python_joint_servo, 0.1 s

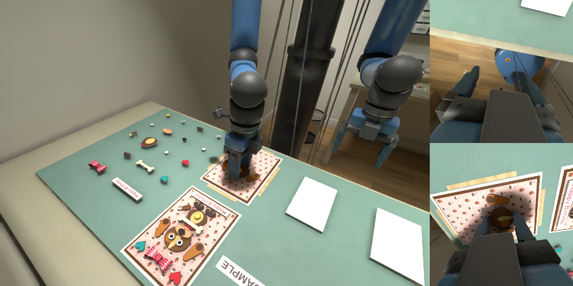R joints -23 9 94 0 -103 -58, 457 -54 27, 0 -1 -100, 99 -15 0, 51. L joints 0 -24 130 0 -106 -9, 283 217 54, 0 0 -100, -15 -99 0, 94. Torso joints 755. Base. Camera 866 81 423, -72 -37 -59, -47 89 1
right.servo_j([-0.408, 0.158, 1.635, -0.004, -1.798, -1.012])
right.gripper.move(0.051)
left.servo_j([0.004, -0.416, 2.275, 0.000, -1.857, -0.156])
left.gripper.move(0.094)
torso.move(0.755)
base.move(0.000, 0.000, 0.000)

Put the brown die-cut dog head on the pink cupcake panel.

right.servo_j([-0.410, 0.156, 1.633, -0.007, -1.791, -1.011])
right.gripper.move(0.066)
